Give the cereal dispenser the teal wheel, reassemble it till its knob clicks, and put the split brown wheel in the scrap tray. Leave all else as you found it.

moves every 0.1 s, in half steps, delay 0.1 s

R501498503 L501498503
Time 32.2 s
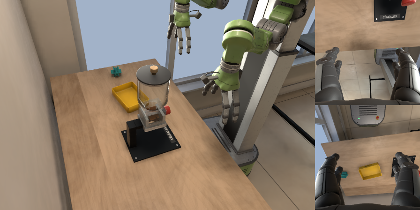C542 R528630504500600500531500405126t518426647i518574647m482574647r482426647e575595558 L559637408500600500469500595126t518574647i518426647m482426647r482574647e607596464

B501504502
B505514506
R503500499 L503500499 B510528513
B515541518
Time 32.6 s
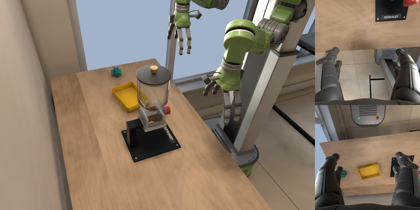C542 R528630499500600499533499406126t518426647i518574647m482574647r482426647e575595552 L561636404500600499467501594126t518574647i518426647m482426647r482574647e608596459

B517549522
B518553524
B518552524
B516547521
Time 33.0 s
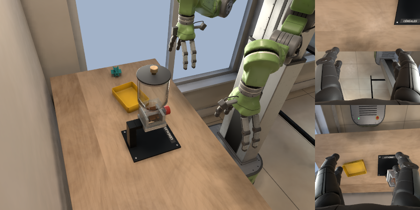C542 R530630471500600501538500408126t518426647i518574647m482574647r482426647e573595532 L568638378500600501461500592126t518574647i518426647m482426647r482574647e611597441

B513537517
B508525511
B504510505
hold
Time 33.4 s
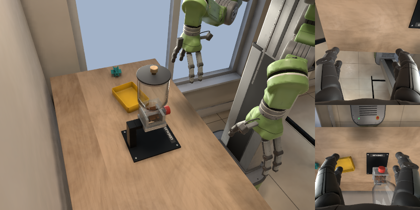C542 R533630452500600501542501409126t518426647i518574647m482574647r482426647e574595513 L575637361500600501458499591126t518574647i518426647m482426647r482574647e616596424

hold
hold
hold
hold
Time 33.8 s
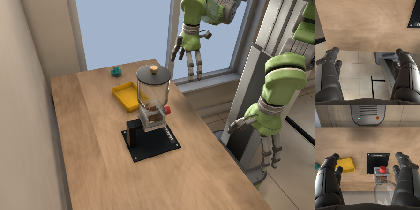C542 R533630454500600500542500409126t518426647i518574647m482574647r482426647e573595513 L575637363500600500458500591126t518574647i518426647m482426647r482574647e616596424

hold
hold
hold
hold
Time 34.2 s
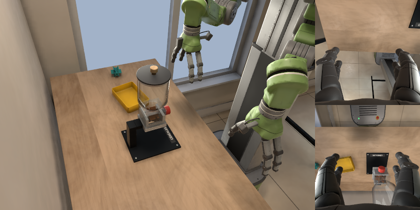C542 R533630453500600500542500409126t518426647i518574647m482574647r482426647e573595513 L575637362500600500458500591126t518574647i518426647m482426647r482574647e616596423

hold
R502504501 L501504503
R503518499e498518499 L502518501e498518499
R502534501e500534500 L503534499e500534500
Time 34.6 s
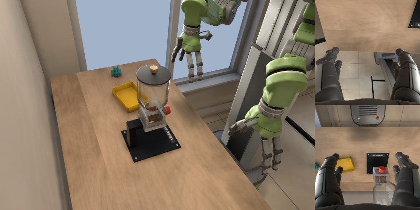C542 R533632453500600500542500409126t518426647i518574647m482574647r482426647e573597513 L575639362500600500458500591126t518574647i518426647m482426647r482574647e616598424

R501544503e500544500 L502544501e500544500
R501540503e500542500 L501540503e500542500
R501528503e498530499 L500526504e498532499
L501510503
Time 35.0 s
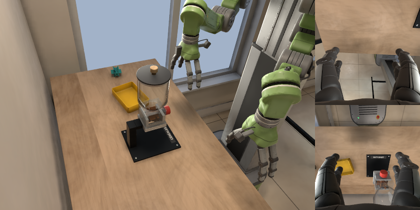C542 R533640453500600500542500409126t518426647i518574647m482574647r482426647e573605513 L575647362500600500458500591126t518574647i518426647m482426647r482574647e616606424

hold
hold
hold
R500500500498500504500 L491502509497502501500t500499500i500501500m500501500r500499500
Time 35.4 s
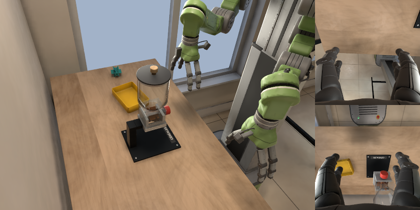C542 R533640453500600500542500409126t518426647i518574647m482574647r482426647e573605513 L575647362500600500458500591126t518574647i518426647m482426647r482574647e616607423

R498502499495500506500 L480506517496502505500t500493500i500507500m500507500r500493500
R497502496491498513500 L460514532494504508500t500488500i500512500m500512500r500488500
R495502496487496518500 L441522543490506511500t500489500i500511500m500511500r500489500
R496500494483496525500e518542522 L424528554487510514500t500491500i500511500m500511500r500489500e503518517
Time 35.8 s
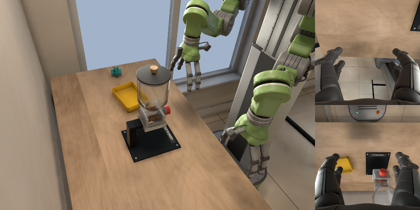C542 R532641452492599494544499410126t518426647i518574647m482574647r482426647e575611514 L567650367496600496460502592109t518563647i518437647m482437647r482563647e616610427

R495498491481496529500 L416532561485512517500t500494500i500511500m500511500r500489500
R495494488480496532500 L416532572482512523500t500496500i500511500m500511500r500489500
R495490488480496532500 L420530577482514527500t500495500i500511500m500511500r500489500
R496486489480496532500 L428532578483514530500t500493500i500511500m500511500r500489500
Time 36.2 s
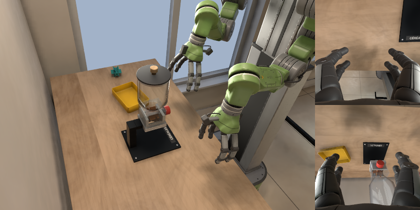C542 R530640449471594481547496412126t518426647i518574647m482574647r482426647e579620520 L549657381481597485468508594089t518555647i518450647m482450647r482550647e621616435

R496482489480496532500 L434536575486514533500t500492500i500511500m500511500r500489500
R496478489480496532500 L445538567489512537500t500491500i500511500m500511500r500489500
R495476491482496531500 L457538557490512539500t500491500i500512500m500512500r500488500
R498474490481496533500 L467536549491512540500t500491500i500512500m500512500r500488500
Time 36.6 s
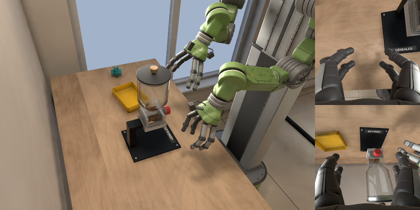C542 R528635446451581467550495414126t518426647i518574647m482574647r482426647e583626527 L537664394457588479474510596064t518544647i518464647m482464647r482536647e631622441

R498472490481496533500 L474534543493514541500t500492500i500505500m500505500r500495500
R498470490483496534500 L484532541496514540500t500489500i500505500m500505500r500495500
R496470489483496534500 L491528540496512540500t500488500
R495470491481494533500 L498524541496510540500t500491498i500517496m500517496r500483496
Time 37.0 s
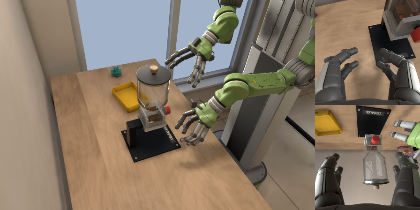C542 R527629444437565458553497415126t518426647i518574647m482574647r482426647e585628532 L532670402436574480480508598047t518533647i518471647m482471647r482529647e641625445

R495470491482494531500 L500516540496510540500t500498500i500502500m500502500r500498500
R497472492483496530500 L506510543498508541500t500499500
R497476492486498524500 L507504541498506541500
R498484495491498518500 L509500540496502540500
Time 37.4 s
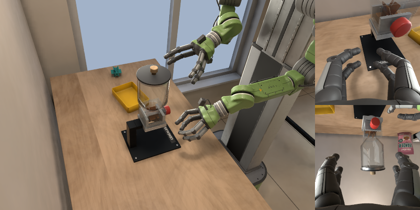C542 R526622441426543448557499418126t518426647i518574647m482574647r482426647e586631540 L532672412415550484484505599037t518528647i518475647m482475647r482525647e655626450

R499490497494498513500 L508498538495498538500
L507496535496496536500
R500498500 L506494534496496531500
L503488535497494530500
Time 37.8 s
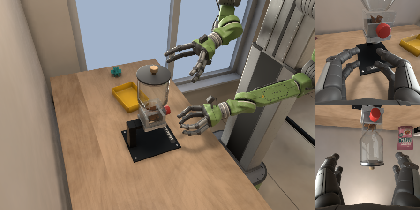C542 R526621441424537447558500418126t518426647i518574647m482574647r482426647e586631542 L533671418406529481481504598037t518527647i518474647m482474647r482526647e661626448

L501484534495490529500
L498480530497486525500
Re500502500 L495476533498484523500e465488436
L487474531499482520500e453496446
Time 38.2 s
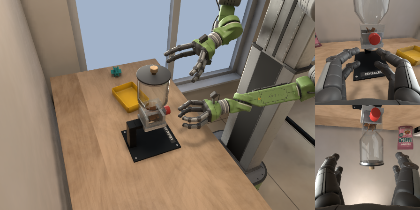C542 R526621441424537447557500418126t518426647i518574647m482574647r482426647e586631542 L533667424404511474474503596037t518527647i518474647m482474647r482526647e661623436

L481474531499482515500
Re501494503 L468480520499484511500e469512482
Re501496503 L458484508498486508500e447518508
L457488497499488506500
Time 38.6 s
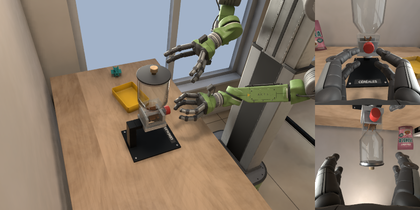C542 R526621441424538447557500418126t518426647i518574647m482574647r482426647e586631542 L528662429407502463463500593037t518527647i518474647m482474647r482526647e651624428

L466494492
L479498492
hold
hold
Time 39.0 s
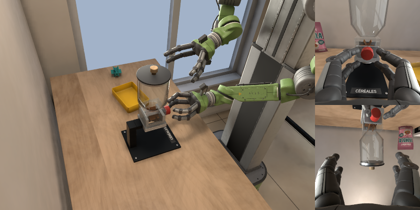C542 R526621441424537447557500418126t518426647i518574647m482574647r482426647e586631542 L522661428409500459459500591037t518527647i518474647m482474647r482526647e644626432

hold
hold
hold
L489500495t500499500i500502500m500502500r500498500
L478500489t500494499i500509498m500509498r500491498
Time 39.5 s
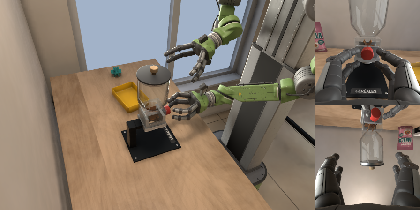C542 R526621441424537447557500418126t518426647i518574647m482574647r482426647e586631542 L521661427409500459459500591037t518527647i518474647m482474647r482526647e644626432

L473498487t500498500i500503500m500503500r500497500
L477498489t500494500i500506500m500506500r500494500
L486500493t500490501i500509501m500509501r500491501
Lt500489500i500510500m500510500r500490500
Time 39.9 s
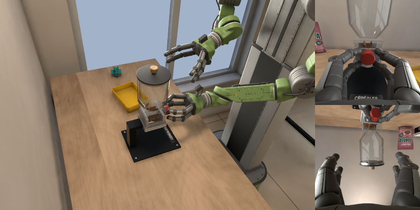C542 R526621441424537447557500418126t518426647i518574647m482574647r482426647e586631542 L516661425409500459459500591022t518519647i518482647m482482647r482518647e641627434

Lt500495500i500506500m500506500r500494500
Lt500494497i500510496m500509496r500491496
Lt500483492i500525488m500523488r500476488
Lt500480490i500529484m500527485r500472485
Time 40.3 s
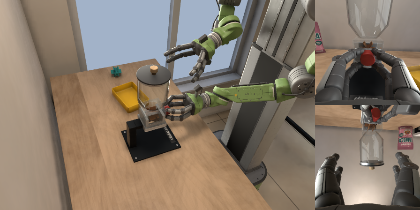C542 R526621441424537447557500418126t518426647i518574647m482574647r482426647e586631542 L516661425409500459459500591015t519516647i518485647m482486647r482514647e641627434

Lt500478489i500532482m500530484r500469483
Li500531483m500527485r500472484
L504498502t499478489i500532482m500528484r500470483
Lt499476487i500536478m500531481r500467480
L511498505t499473485i500539475m500535478r500464477
L520498510
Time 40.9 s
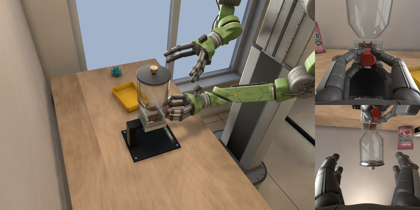C542 R525621441424538447557500418126t518426647i518574647m482574647r482426647e586631542 L516661425409500459459500591011t520513645i518486646m482489645r482511645e641627434

L527498513m500535477r500464476
L527498513t499480489i500531482m500528483r500471483
L537500516t498482491i500528485m500525486r500474486
R500500500 L548500521
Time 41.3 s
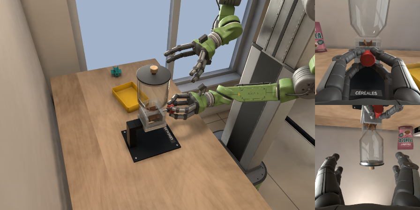C542 R526621441424537447557500418126t518426647i518574647m482574647r482426647e586631542 L523661428409500459459500591010t520513645i518486646m482489645r482512645e644626431

L564498529
L575498533t499479490i500532482m500529484r500470483
L574498523499500502500t499477488i500535479m500532481r500467480
L564500507497500505500t499474485i500538475m500535477r500464476
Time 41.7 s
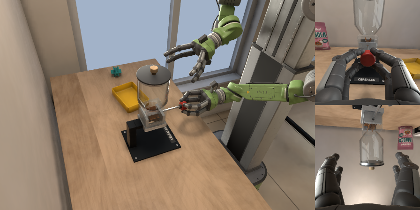C542 R526621441424537447557500418126t518426647i518574647m482574647r482426647e586631542 L537661433409500459459500591010t520513645i518486646m482489645r482512645e649623422

L552500481496498509500
L541500458494498513500i500538476e537500489
Re499498502 L525500445496498513500t498478488i500535479m500532480r500467480e548508512
L511502445496500513500t498482491i500530484m500526485r500472485e544510542
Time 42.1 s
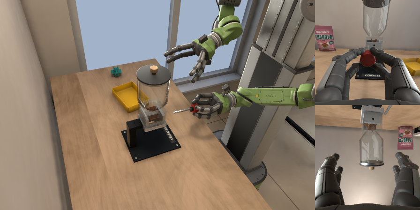C542 R526621441424537447557500418126t518426647i518574647m482574647r482426647e586631542 L545661426409492459459499591009t520512645i518487646m482490645r482511645e656622419

L498502450496500513500t498483492i500528485m500525486r500474486
L488504452495498511500
L475502452496498509500
L467504450496500507500
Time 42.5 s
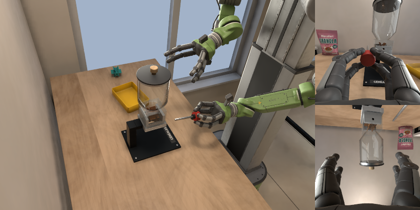C542 R526621441424537447557500418126t518426647i518574647m482574647r482426647e586631542 L543661416411483459458499591010t520513645i518487646m482489645r482512646e659625433

L458506444497502505500
L457504439498504504500t498480489i500532482m500528483r500470482
L457504434499506502500t498477487i500535479m500532480r500467479
L460506431500506500500t498475485i500538475m500535477r500464476
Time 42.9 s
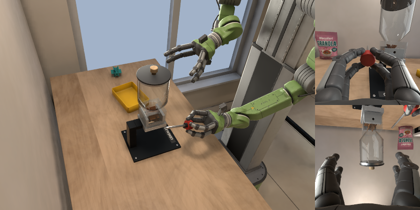C542 R526621441424537447557500418126t518426647i518574647m482574647r482426647e586631542 L534663403410480461461499592010t520512645i518487646m482489645r482512645e650630445

L468504433500508500500t498475486i500538476
L480502437498510499500r500464477
L495502442499510497500
L509504449500510496500t498478488i500535479m500532480r500467480
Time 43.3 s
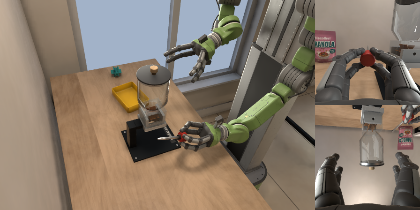C542 R525621441424538447557500418126t518426647i518574647m482574647r482426647e586631542 L530663390408480467466500594009t520512645i518487646m482490645r482511645e639633448

L527508453501512494500t498483492i500528485m500525486r500474486
L539508457501512494500
L553510459501512494500
L566512461500512491500
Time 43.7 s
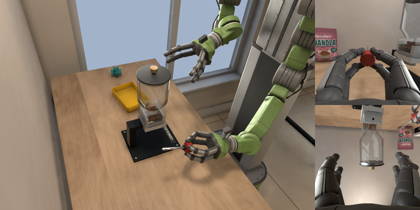C542 R526621441424537447557500418126t518426647i518574647m482574647r482426647e586631542 L537665381405484475474501597010t520513645i518487646m482489645r482512645e633633449

L576514464501514489500t498480489i500531482m500528483r500470483
L584514465501514489500t498477487i500535479m500532480r500467479
L592514467503514488500t498475486i500538476m500535477r500464477
L596512467502514487500
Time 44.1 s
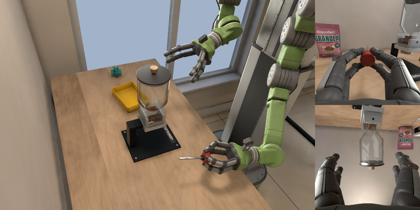C542 R526621441424537447557500418126t518426647i518574647m482574647r482426647e586631542 L554669373402491484484501599009t520512645i518487646m482490645r482512645e627633447

L592512472502514487500
L582510478501512489500
L559506484502508492500
L536502491500506496500
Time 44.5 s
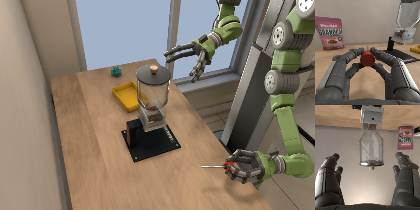C542 R526621441424537447558500418126t518426647i518574647m482574647r482426647e586631542 L570671369400499491491500600009t520512645i518487646m482490645r482512645e625634442

L517500497
Lt498478488i500535479m500532480r500467480
Lt498483491i500528485m500525486r500474486
hold
Lt498483492
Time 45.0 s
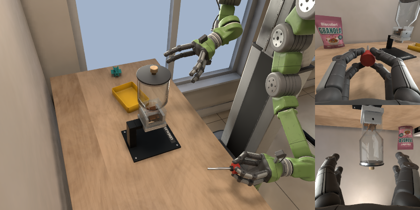C542 R526621441424537447557500418126t518426647i518574647m482574647r482426647e586631542 L573671368400500493493500600010t520513645i518487646m482489645r482512645e625634439

L499498502
hold
L498498504
hold
L499498502
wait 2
R493504492
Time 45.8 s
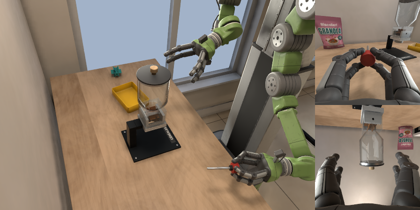C542 R526621441424537447557500418126t518426647i518574647m482574647r482426647e586631542 L573671368400500493493500600010t520513645i518487646m482490645r482512645e625634439

R483510480
R467520459
R450528442
R442532436
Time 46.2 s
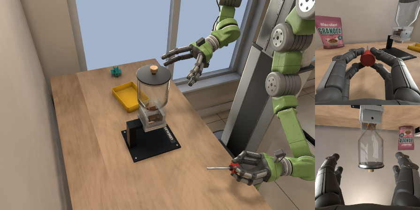C542 R521624435424537447557500418126t518426647i518574647m482574647r482426647e585632534 L573671368400500493493500600010t520513645i518487646m482490645r482512645e625634439

R439532439
R441530449
R446528460t500503500i500498500m500498500r500503500
R460520473t500508500i500492500m500492500r500508500
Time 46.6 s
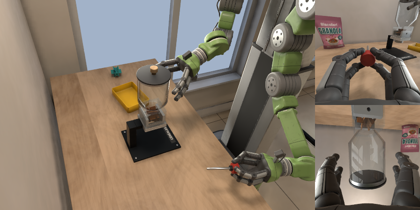C542 R508630422424537447557500418126t518426647i518574647m482574647r482426647e581633522 L573671368400500493493500600010t520513645i518487646m482490645r482512645e625634439

R474512485t500512500i500488500m500488500r500512500
R489506495t500510500i500489500m500489500r500511500
Rt500508500i500489500m500489500r500511500
Rt500502500i500489500m500489500r500499500
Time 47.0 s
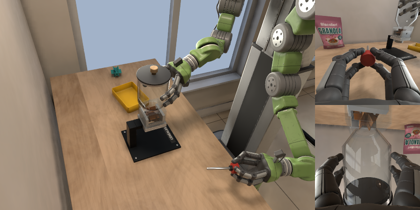C542 R503633419424537447557500418106t518439647i518561647m482561647r482439647e580633519 L573671368400500493493500600010t520513645i518487646m482490645r482512645e625634439

Rt500497501i500497501m500497501r500504501
Rt500504502i500490502m500490502r500514502
Rt500512503i500483502m500483502r500525502
Rt500513502i500481501m500481501r500525501
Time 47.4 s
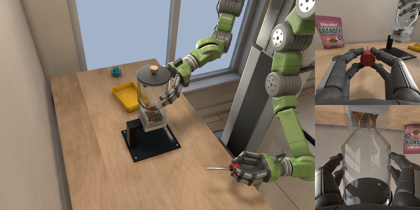C542 R503633419424538447557500418104t518438648i518558647m482558647r482439647e580633520 L573671368400500493493500600010t520513645i518487646m482490645r482512645e625634439

Ri500481501m500481501
Rm500480501r500524501
hold
Ri500480501
hold
R501496503
R501490503
R501478503
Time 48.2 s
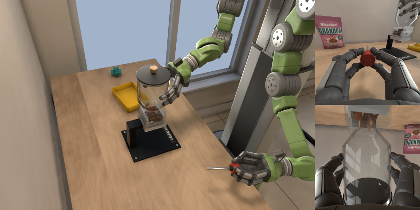C542 R503633419424538447557500418103t518439648i518558647m482558647r482440647e580633519 L573671368400500493493500600010t520513645i518487646m482490645r482512645e625634439

R502456501
R502442501
R504436502
R503440499
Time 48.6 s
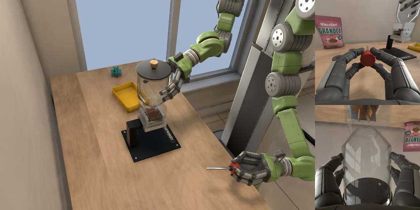C542 R503624419424538447557500418103t518439648i518558647m482558647r482440647e579632516 L573671368400500493493500600010t520513645i518487646m482490645r482512645e625634439

R504454482
R507468463497500501500
R513478437496502500500
R516488417496502498500
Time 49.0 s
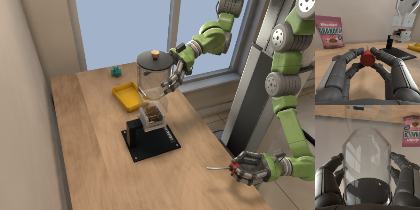C542 R504617415424537447557500418103t518439648i518558647m482558647r482440647e577630511 L573671368400500493493500600010t520513645i518487646m482490645r482512645e625634439

R518506404496502498500
R516528403
R513554415
R509572427499500502500
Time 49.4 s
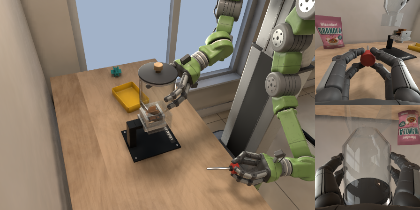C542 R507620393423537447556497417103t518439648i518558647m482558647r482440647e574626494 L573671368400500493493500600010t520513645i518487646m482490645r482512645e625634439

R506586438
R503592444502500501500
R501596452
R501596456502500501500
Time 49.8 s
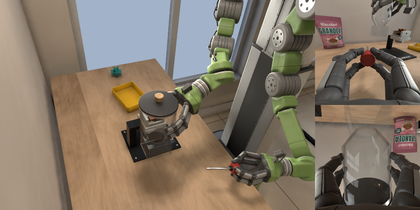C542 R507637380423537448555499416103t518439648i518558647m482558647r482440647e574625486 L573671368400500493493500600010t520513645i518487646m482490645r482512645e625634439

R502594463
R502582472503498499500
R503570486t500510501
R502554496
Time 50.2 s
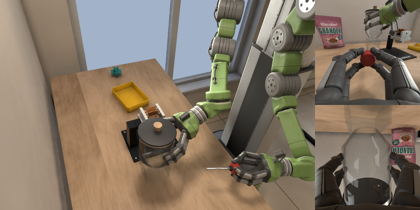C542 R507656372422537449555500416103t518439648i518558647m482558647r482440647e573622478 L573671368400500493493500600010t520513645i518487646m482490645r482512645e625634439

R501538503
R501524503t500507501i500485501m500485501r500518501
R501516503t500502501i500495501m500495501r500506501
R501510503t500499500i500501500m500501500r500499500
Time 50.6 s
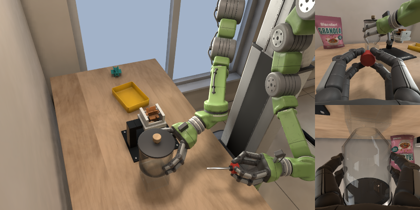C542 R507664371423538449555500417103t519439648i518558647m482558647r482439647e572621477 L573671368400500493493500600010t520513645i518487646m482490645r482512645e625634439

Rt500499500r500499500
R502504505t500499500i500502500m500502500r500499500
Rt500498500i500502500m500502500r500498500
Rt500495500i500506500m500506500r500495500
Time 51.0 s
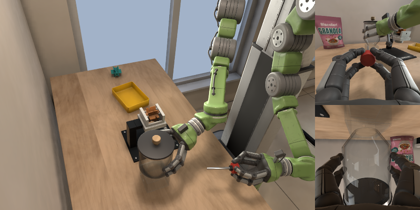C542 R507665371423538449555500417108t518437648i518560647m482561647r482437647e572621477 L573671368400500493493500600010t520513645i518487646m482490645r482512645e625634439

Rt500490499i500512500m500512500r500490500
Ri500511500r500491500
R501496503m500506499
R503494504
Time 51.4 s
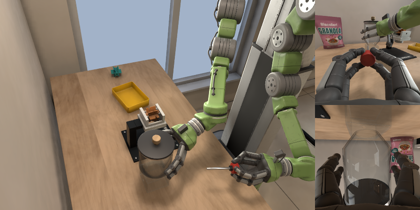C542 R507665372423538449555500417126t518427647i518573647m482573647r482427647e572621477 L573671368400500493493500600010t520513645i518487646m482490645r482512645e625634439

Rm500501500
Ri500500499m500501500
hold
hold
R507496508i500501500
